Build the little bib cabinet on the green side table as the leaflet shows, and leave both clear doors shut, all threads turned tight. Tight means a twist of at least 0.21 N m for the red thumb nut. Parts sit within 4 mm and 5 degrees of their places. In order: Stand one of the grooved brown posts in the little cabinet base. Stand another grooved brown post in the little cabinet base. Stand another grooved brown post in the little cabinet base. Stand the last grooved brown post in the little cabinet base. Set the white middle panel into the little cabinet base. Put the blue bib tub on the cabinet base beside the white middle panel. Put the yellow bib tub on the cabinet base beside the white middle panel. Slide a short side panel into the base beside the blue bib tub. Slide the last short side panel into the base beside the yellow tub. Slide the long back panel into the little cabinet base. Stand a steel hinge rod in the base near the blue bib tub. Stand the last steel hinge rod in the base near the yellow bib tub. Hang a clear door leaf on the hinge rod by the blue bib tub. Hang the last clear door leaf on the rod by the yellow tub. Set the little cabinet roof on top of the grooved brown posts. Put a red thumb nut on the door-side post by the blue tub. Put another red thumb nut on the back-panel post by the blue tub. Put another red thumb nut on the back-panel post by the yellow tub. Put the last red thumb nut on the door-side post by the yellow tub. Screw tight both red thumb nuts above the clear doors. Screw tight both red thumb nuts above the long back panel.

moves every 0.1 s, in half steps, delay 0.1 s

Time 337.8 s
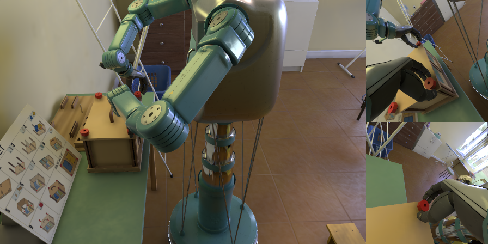C535 R451667544500600500567500574036t515521624i524572625m506572625e457593584 L454667477500600500519500402036t515478624i524427625m506428625e492603393

R500500500500530500500 L500500500500534500500
R500500500500560500500e507504521 L500500500500566500500
R498500502500574500500 L498498502500580500500
R498500502500570500500t500503500i500497500m500497500 L500500502500576500500t500498500i500502500m500502500
R500500500500546500500t500505500i500495500m500495500 L500498502500552500500t500496500i500504500m500504500
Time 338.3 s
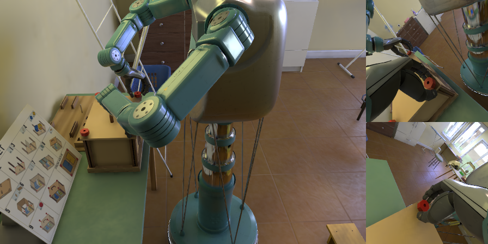C535 R451667544500600500588500547036t515521624i524572625m506572625e458594587 L455668477500600500481500402036t515478624i524427625m506428625e486602397

R502500500500522500500i500495500m500495500 L500500500500524500500m500504500
Rt500504500i500495500m500495500 L500500498t500497500i500504500m500504500
Rt500501500i500499500m500499500 Lt500497500i500504500m500504500
Rt501506499i499498500m500498499 Lt500497500i500504500m500499500
R500500500500506500500t501511497i499496499m500496498 L500500500500506500500t500498500i499500500m500501500
